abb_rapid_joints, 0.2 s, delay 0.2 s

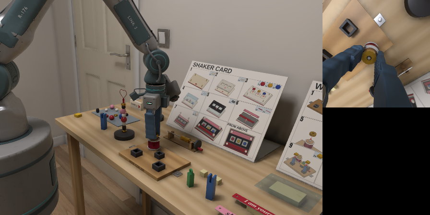R joints 11 30 117 1 33 29, 499 -87 866, 0 1 -100, 65 76 1, 29. Torso joints 148. Base. Camera 177 -872 1245, 38 87 -32, 92 -40 2
MoveAbsJ [11.0,29.8,116.8,0.8,33.2,28.6], vmax, fine, tool0;
g_MoveTo 28.9;
Set_torso [148.0];
Set_base [0.0,0.0,0.0];

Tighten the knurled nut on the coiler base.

MoveAbsJ [11.4,30.4,116.4,-0.7,32.8,60.2], vmax, fine, tool0;
g_MoveTo 0.9;
Set_base [0.2,0.0,0.0];
